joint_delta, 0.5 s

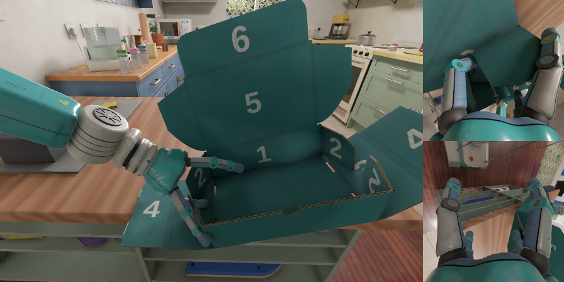R joints 0 62 -10 110 98 -80 -30, 314 -335 927, -6 63 -78, 67 60 44, 126, tips 0 -73 124, 73 0 123, 0 68 125, -72 0 123. L joints 70 36 -103 87 -18 15 -6, 423 0 881, 0 -81 -58, 100 1 -1, 126, tips 0 89 114, 30 0 122, 0 -96 108, -73 0 123. Torso joints 535. Base. Head 0 31. Camera 165 1 1152, 85 0 -52, 0 -100 0

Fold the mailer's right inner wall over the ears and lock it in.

R602450461287544434357500t500501500i500500500m500511495r500500500 L495493502493500500499500t499491505i517500501m501519512r500500500 B500500500
